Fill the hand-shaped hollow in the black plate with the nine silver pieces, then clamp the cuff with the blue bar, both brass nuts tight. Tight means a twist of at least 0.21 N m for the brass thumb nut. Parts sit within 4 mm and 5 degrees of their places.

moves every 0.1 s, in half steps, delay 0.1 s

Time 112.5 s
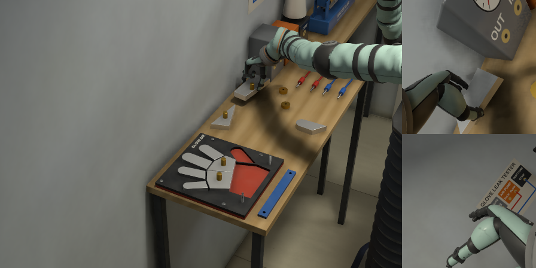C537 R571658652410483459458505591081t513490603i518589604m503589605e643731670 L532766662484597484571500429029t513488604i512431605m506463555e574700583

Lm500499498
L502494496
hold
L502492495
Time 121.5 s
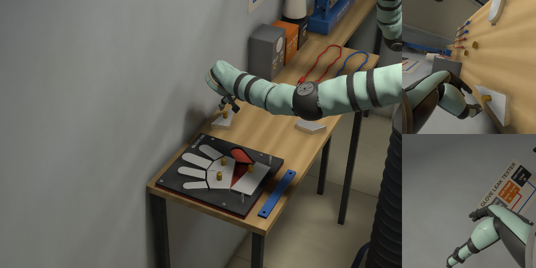C537 R571658652410483459458505591081t513490603i518589604m503589605e643731670 L511763627468590529434500425016t513481604i513440605m506464563e558707548

hold
hold
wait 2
L503496497
hold
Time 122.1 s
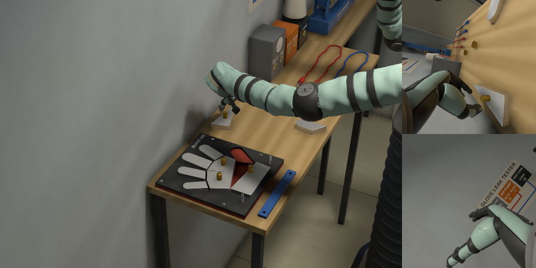C537 R571658652410483459458505591081t513490603i518589604m503589605e643731670 L511763627467590529434500425017t513481604i513440605m506464563e558707548

hold
hold
L503514499
L503528499
L503528499
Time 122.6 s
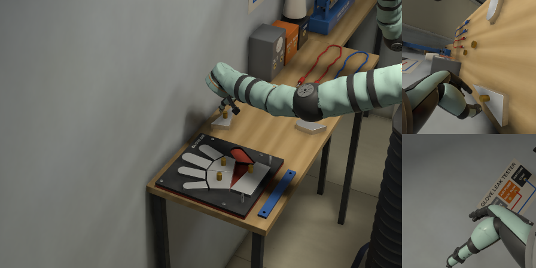C537 R571658652410483459458505591081t513490603i518589604m503589605e643731670 L511764627467590529434500425017t513481604i513440605m506464563e558708549

L503522499
L505512498
hold
hold
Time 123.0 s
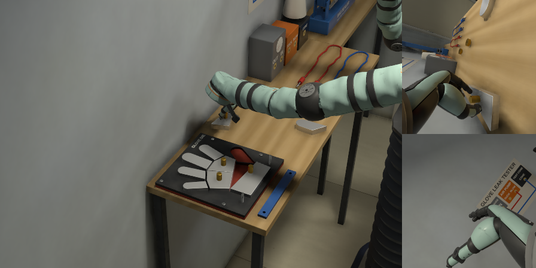C537 R570658652410483459458505591081t513490603i518589604m503589605e643731670 L511770627467590529434500425017t513481604i513440605m506464563e560710552

Lt500498501i500503500
Lt500496501i500505500
Li500505500
Lt499495500i500505500
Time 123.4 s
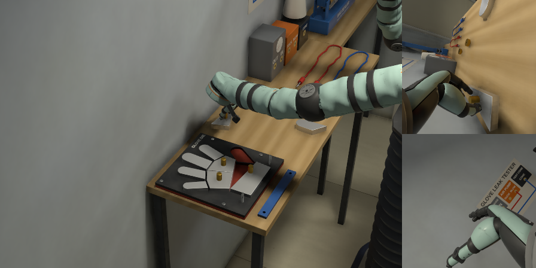C537 R571658652410483459458505591081t513490603i518589604m503589605e643731670 L511770627467590529434500425013t513479605i513443605m506464563e560710551

Lt499495500i500505500
L503496499t500494500i501505500
Lt500494500i500506500
Lt500496500i500505500
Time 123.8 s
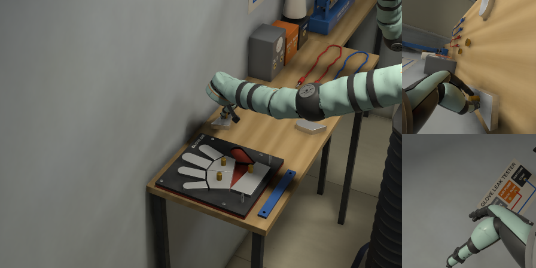C537 R571658652410483459458505591081t513490603i518589604m503589605e643731670 L511770627467590529434500425005t513473605i513449606m506464563e560710552

Lt500497499i500503499m500500499
Lt501492497i501506497m500500498
L503496499m500500497
L503494499t500491498i501508498
L503488499t500492498m500500497
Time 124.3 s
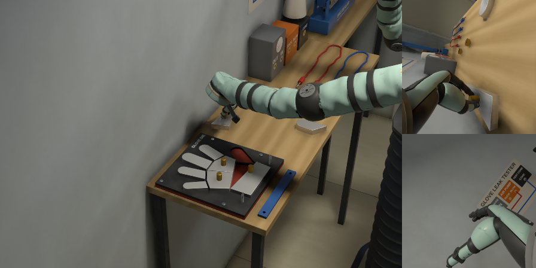C537 R570658652410483459458505591081t513490603i518589604m503589605e643731670 L511770627467590529434500425003t513472605i513450605m506464561e560710552

L503468497m500500497
L505448498e483478475
L505440498m500500497
L503444497
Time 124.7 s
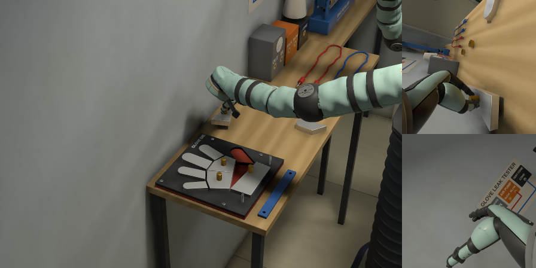C537 R570658652410483459458505591081t513490603i518589604m503589605e643731670 L511765627467590529434500425003t513472605i513450606m506464558e558707548

L503464499
hold
hold
hold
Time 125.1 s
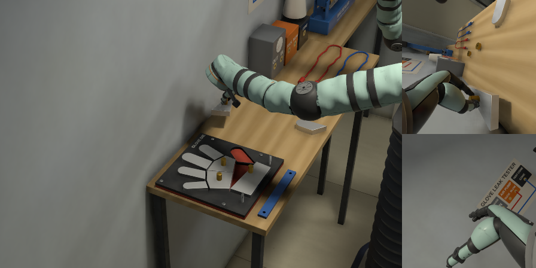C537 R570658652410483459458505591081t513490603i518589604m503589605e643731670 L511758627467590529434500425003t513472605i513450606m506464556e556704545

L505480494496492498500
L506466487493480497500
L507468475487462490500
L508478462480444482500
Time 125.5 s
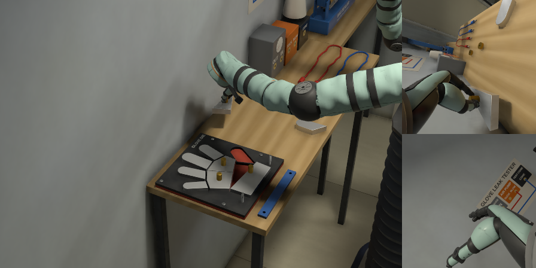C537 R570658652410483459458505591081t513490603i518589604m503589605e643731670 L511754626466591524440499420003t513472605i513450606m506464556e555702542

L507484455479434478500
L508488453480430476500
L508490453480428480500e488452477
L508492453481426485500e490450482
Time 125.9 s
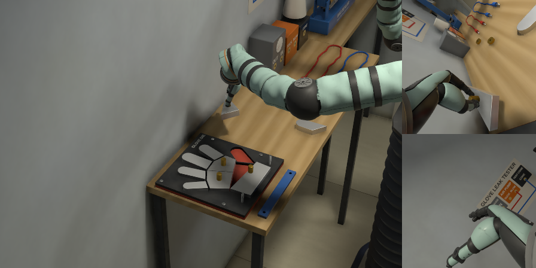C537 R570658652410483459458504591081t513490603i518589604m503589605e643731670 L513752615476597495482491402002t513472605i513450606m506464556e552694532

L509492456481426489500
L508492458479426493500
L506492457479426493500
L506494459479426493500
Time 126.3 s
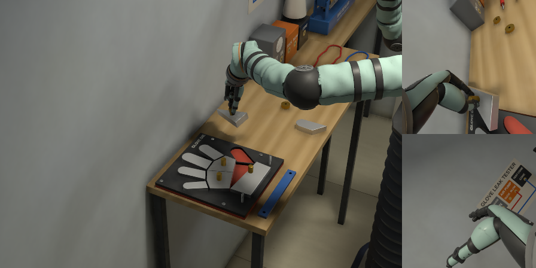C537 R570658652410483459458504591081t513490603i518589604m503589605e643731670 L514751605494596472535476409002t512472605i513450606m506464556e550684529

L506496459482426496500
L507496459483428503500
L507496459482430510500
L507498459482432511500
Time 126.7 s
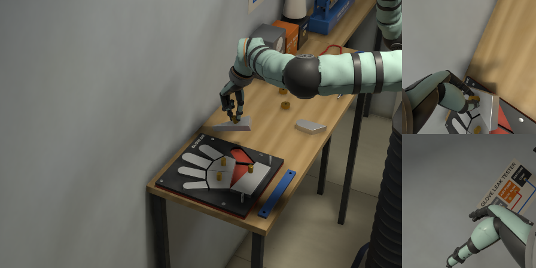C537 R570658652410483459458505591081t513490603i518589604m503589605e643731670 L516751595514591462576466445002t512472605i513450606m506464556e550678531

L507500459478432510500
L507498461479432508500
L507498459482432511500
L508500458486432516500
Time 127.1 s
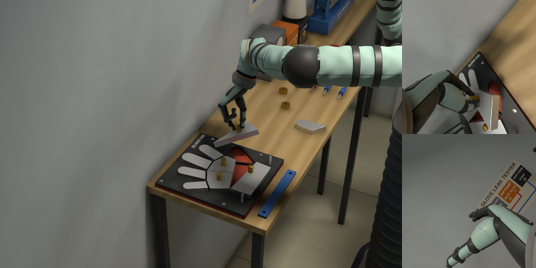C537 R570658652410483459458505591081t513490603i518589604m503589605e643731670 L517751586527588460595468495002t513472605i513450606m506464556e550675536

L511500457488436521500e503484523
L511500457487438525500
L510500458484440526500
L511506461483444523500
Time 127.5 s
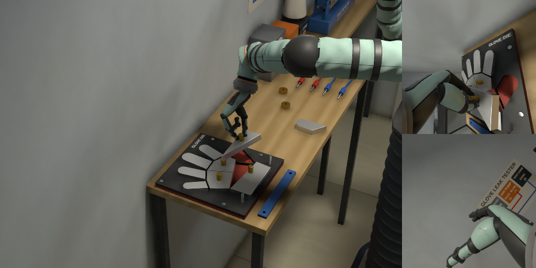C537 R570658652410483459458504591081t513490603i518589604m503589605e643731670 L518752576532589467589485544002t513472605i513450606m506464556e550671540

L510520469484454517500
L507534479486466511500
L505536489493480506500
L504530495
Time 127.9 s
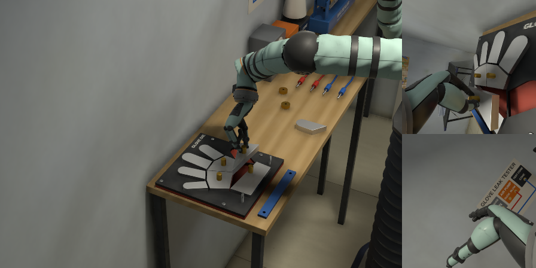C537 R570658652410483459458505591081t513490603i518589604m503589605e643731670 L519757569530590468569503573002t513472605i513450606m506464556e551674546

L504516500
hold
hold
L503494499
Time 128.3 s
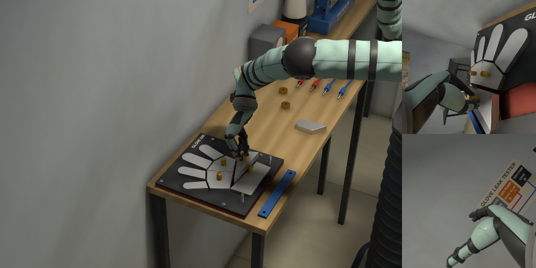C537 R570658652410483459458505591081t513490603i518589604m503589605e643731670 L520762569531590468566504575002t512472605i513450606m506464556e551678548

hold
L498498499500504500500
L497500501500508500500
L499502502
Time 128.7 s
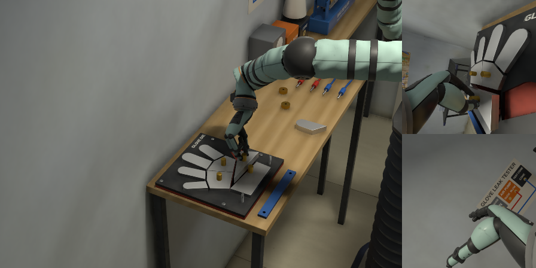C537 R570658652410483459458505591081t513490603i518589604m503589605e643731670 L519762568531590468567504574002t512472605i513450606m506464556e551678547

L500502500
L501504498
L501506498
L501504494
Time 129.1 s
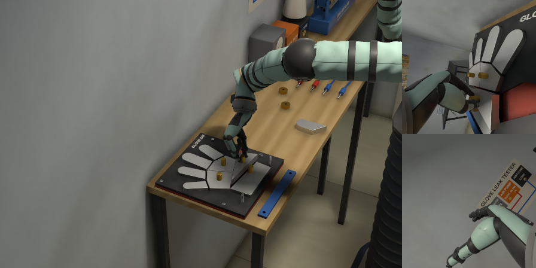C537 R570658652410483459458505591081t513490603i518589604m503589605e643731670 L519764569530590467569503572002t512472605i513450606m506464556e551679548

L499500488
L497498488
L497496488
L500498491
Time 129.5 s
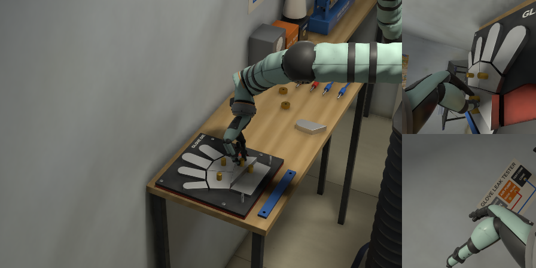C537 R570658652410483459458505591081t513490603i518589604m503589605e643731670 L518765567530590467569503572002t512472605i513450606m506464556e551680546

L502500496
L503504499
L503506499
L502506501
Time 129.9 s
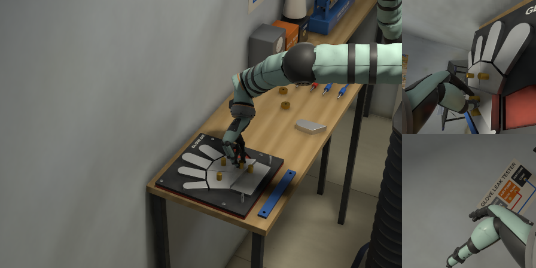C537 R570658652410483459458505591081t513490603i518589604m503589605e643731670 L518766566530590467569503572002t513472605i513450606m506464556e551681546

L502504501
L504500502
L504498502t500495499i501507498m500499499
Lt500498499i500502499m500499500
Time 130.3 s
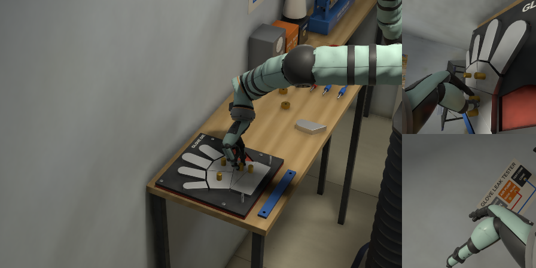C537 R570658652410483459458505591081t513490603i518589604m503589605e643731670 L518768566530590467569503572002t512472605i513450606m506464556e551682546

Lt500501500i500499500m500501500
Lt500501500i500498500m500501501
Lt500502500i500498500
Lt500502500i500498500
Lt500505500i499495500m500500501
Lt500507500i499492500m500500502
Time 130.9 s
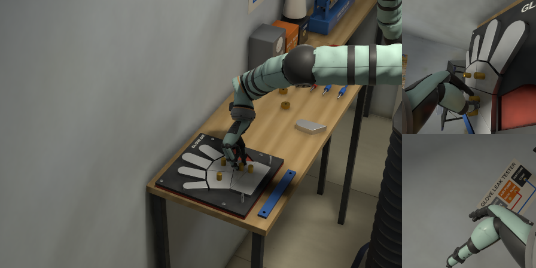C537 R570658652410483459458505591081t513490603i518589604m503589605e643731670 L518768566530590467569503572006t512474605i513448606m506464556e551682546

Lm500501503
Li500497499m500501503
Lm500500502
Lm500500502
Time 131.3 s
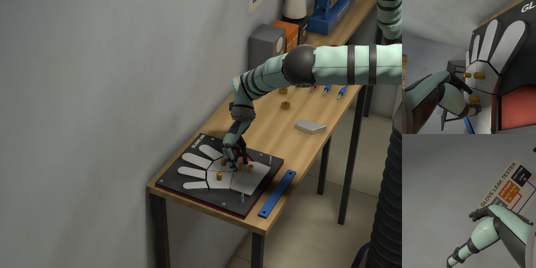C537 R570658652410483459458505591081t513490603i518589604m503589605e643731670 L518768566530590467569503572016t512481605i512441605m506465559e551682546

hold
Lm499500502
hold
Lm500499501
Lm500499501
L503492499t500502499i500497500
L503474499t500508499i500492500
L507456503502506501500t500512500i500488500
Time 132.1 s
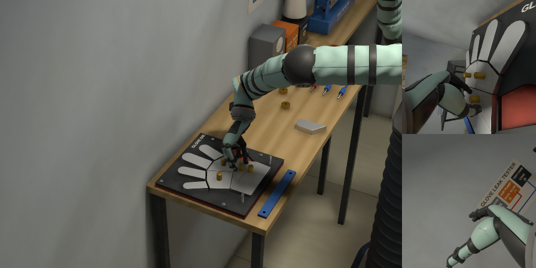C537 R570658652410483459458505591081t513490603i518589604m503589605e643731670 L518767566530590467569503572017t512481605i513440605m505464562e551682546

L524452520502530501500t501510500
L543458537500556500500
L554474546500570500500
L557488550501574498500
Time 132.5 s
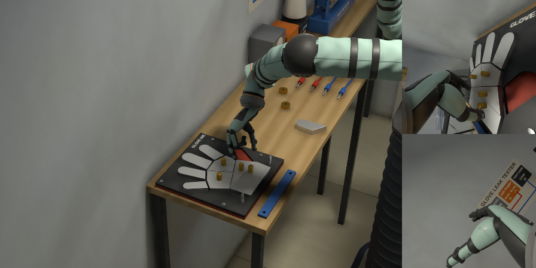C537 R570658652410483459458504591081t513490603i518589604m503589605e643731670 L522759570521590462584503555034t513492604i512428605m505464562e550673543

L558496551501576498500t500501500
L557498548503576499500
L558498546503578499500
L558498546501576498500
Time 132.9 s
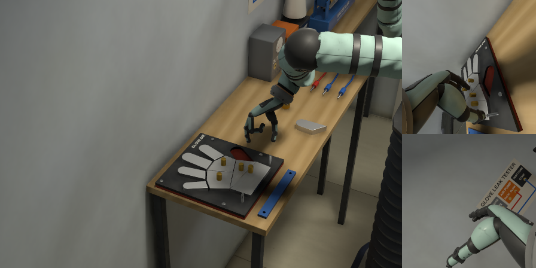C537 R571658652410483459458505591081t513490603i518589604m503589605e643731670 L534758581497590457600503500035t513494604i513428605m505464562e550670542

L558498546501576498500
L556498545501578498500
L557498543502576496500
L555500543502576496500
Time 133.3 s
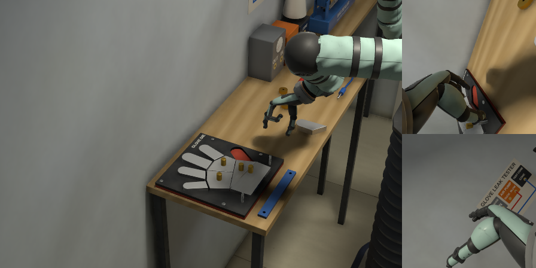C537 R571658652410483459458505591081t513490603i518589604m503589605e643731670 L545757592475591466583502444035t513494604i513428605m505464562e550671540

L555500543501578498500e499492493
L554498542501578498500
L553498544499578497500
L552498545499576497500
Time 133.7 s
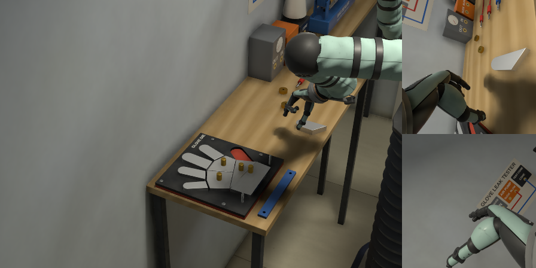C537 R570658652410483459458505591081t513490603i518589604m503589605e643731670 L557758602461591485538501407036t513494604i513428605m505464562e550670539

L551500543499576497500e502478514
L548504539499572497500e504480521
L538520533501560498500e503502523
L528534526501544498500e501520522
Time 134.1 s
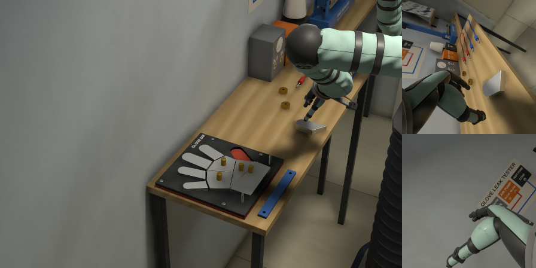C537 R571658652410483459458505591081t513490603i518589604m503589605e643731670 L568758612460591507482500402036t513494604i513428605m505464562e551667542

L514538513499524497500e500534511
L503532503e498530504
L500518500e499520502
L501504498
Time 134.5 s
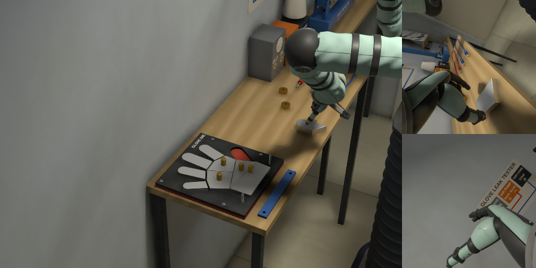C537 R570658652410483459458505591081t513490603i518589604m503589605e643731670 L572766616463592515461500408036t513494604i513428605m505464562e551672545

hold
hold
hold
hold
L500498500
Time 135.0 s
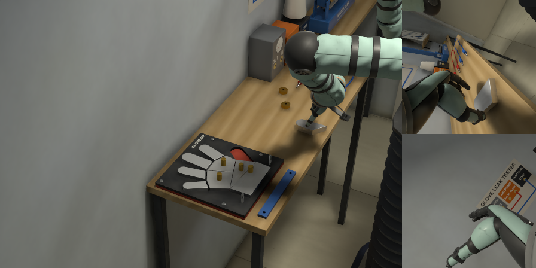C537 R571658652410483459458505591081t513490603i518589604m503589605e643731670 L572767616464592515462500408036t513494604i513428605m505464562e551673545

hold
hold
hold
L500514500
L500528500
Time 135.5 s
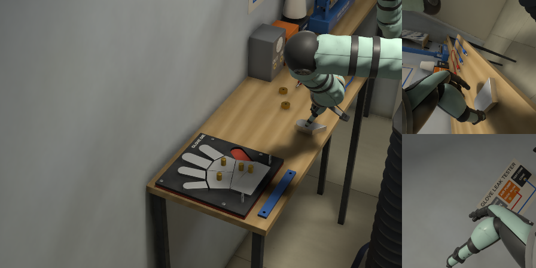C537 R571658652410483459458505591081t513490603i518589604m503589605e643731670 L572767616464592515462500408036t513494604i513428605m505464562e551673545

L500530500
L502524501
L503512499
hold
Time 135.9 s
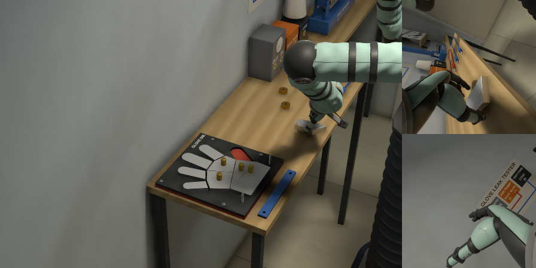C537 R570658652410483459458505591081t513490603i518589604m503589605e643731670 L571773616464592515462500408036t513494604i513428605m505464562e551679545

hold
Lt500497500i500504500
Lt500494500i500506500
Li500506500
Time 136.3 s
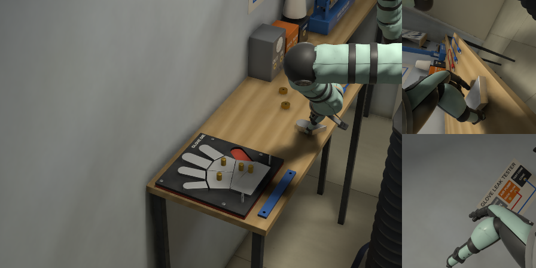C537 R571658652410483459458505591081t513490603i518589604m503589605e643731670 L572774616464592515462500408033t513493604i513430605m505464562e551680545

Lt500495500i500505500
Lt500496500i500505500
Lt500496500i500505500
Lt500496500i500504500
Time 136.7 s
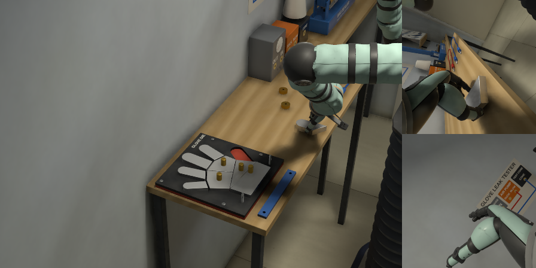C537 R571658652410483459458505591081t513490603i518589604m503589605e643731670 L572774616464592515462500408024t513487604i513436605m505464562e551680545

Lt500499500i500501500
Lt500495499i501506499m500500499
Lt500490498i501511498m500500497
Lt501487498i502513498
Lm500500497
Lt501486498i501514497m500500497
L500496500
L500490500m500500497
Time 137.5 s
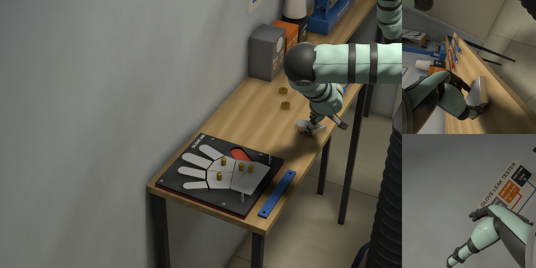C537 R571658652410483459458505591081t513490603i518589604m503589605e643731670 L572774616464592515462500408021t513485604i513439605m505464558e551680545

L503470499
L503450499
L503442499m500500498
L503446499e503446503
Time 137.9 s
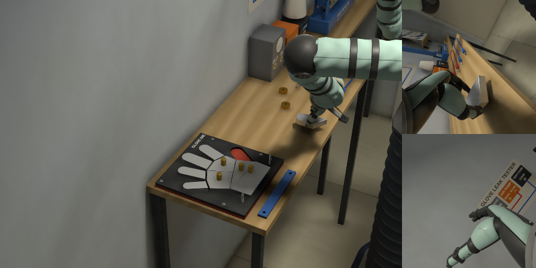C537 R570658652410483459458505591081t513490603i518589604m503589605e643731670 L571767616464592515462500408021t513485604i512439605m505464555e550675545

L503466499
Lm500499499
hold
hold
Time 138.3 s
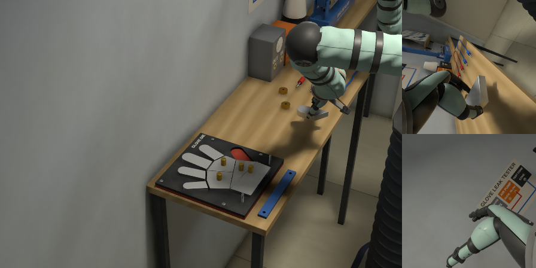C537 R571658652410483459458505591081t513490603i518589604m503589605e643731670 L572761616464592515462500408021t513485604i512439605m505463554e551668545

L494484495500504500500
L482472487500508500500
L457476469500516500500
L431486453500524500500
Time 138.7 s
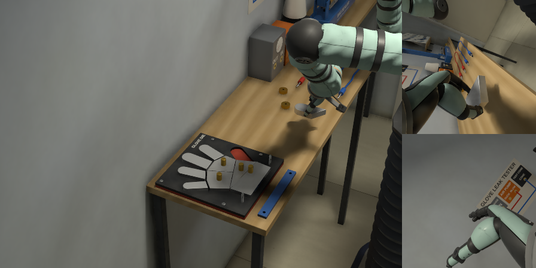C537 R571658652410483459458505591081t513490603i518589604m503589605e643731670 L568758614464592517458500409021t513485604i512439605m505463553e551664542

L416492442500530500500
L411496440499532502500
L411498440497532501500
L411498440498532499500
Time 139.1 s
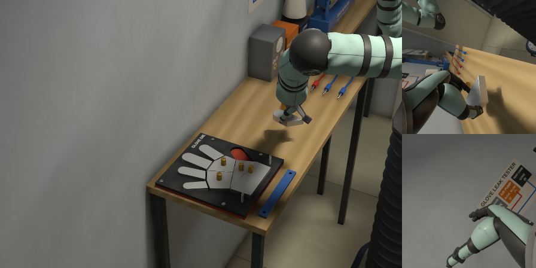C537 R570658652410484459458504591081t513490603i518589604m503589605e643731670 L550757603468592524438500421021t513485604i512439605m505463553e551662527

L411496440498532499500
L413498441497532501500
L417504445497530501500t499486497m500499499
L426514451499526502500
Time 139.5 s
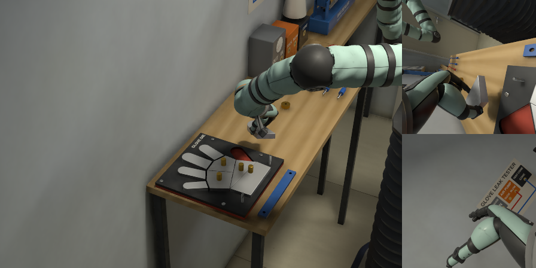C537 R570658652410484459458505591081t513490603i518589604m503589605e643731670 L530757589475592530421499439021t513485604i512439605m505463553e551667519

L449530468500518500500
L472542483500510500500
L492538494499504502500
L503526499
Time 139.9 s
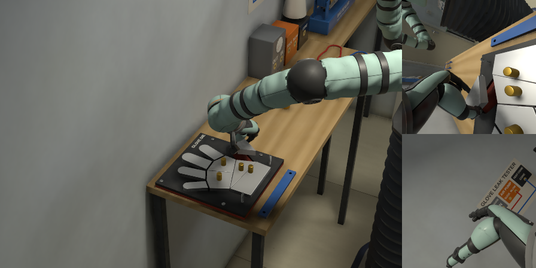C537 R570658652410484459458505591081t513490603i518589604m503589605e643731670 L520765583480592533414499449022t512485604i512439605m505462552e550676522

L504512502
L504502502
hold
hold
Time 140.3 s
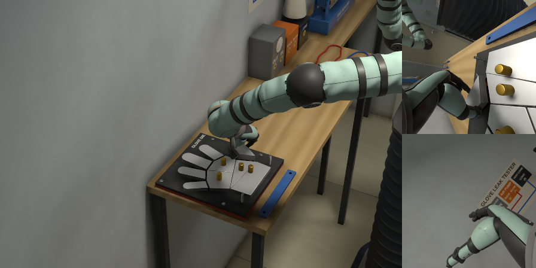C537 R570658652410483459458504591081t513490603i518589604m503589605e643731670 L520768583479592533414499449022t512485604i512439605m505462552e550680523

hold
hold
L504494502
hold
L504494500
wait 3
